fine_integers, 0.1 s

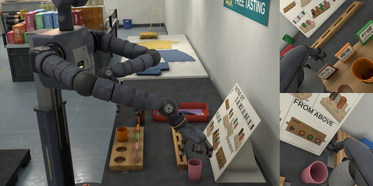R 751 -236 109, 0 0 -100, 99 12 0, 80, tips 15 -1 125, 24 94 126, 7 94 125, -10 40 66, -22 39 60. L 361 -15 128, 0 0 -100, -98 -17 0, 75, tips 15 -1 125, 24 -91 126, 6 -92 126, -10 -40 66, -22 -40 59. Base. Camera 1020 -1343 785, -38 86 -35, 92 39 -4
75080,-23613,10932,20778,23546,-3,7973,1508,-80,12457,2386,9401,12566,658,9384,12512,-1022,4009,6605,-2167,3869,5962,36078,-1453,12813,24020,-20172,22,7532,1520,-125,12470,2365,-9149,12573,610,-9165,12562,-999,-4003,6582,-2181,-3952,5907,0,0,0

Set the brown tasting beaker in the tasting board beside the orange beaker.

75086,-23632,10977,20780,23540,-1,7979,1515,-71,12460,2383,9420,12564,654,9403,12512,-1031,4036,6552,-2141,3873,5968,35946,682,12790,24500,-19671,-14,7581,1529,-112,12472,2372,-9168,12572,606,-9185,12563,-1006,-4075,6513,-2133,-3951,5842,4,0,-2
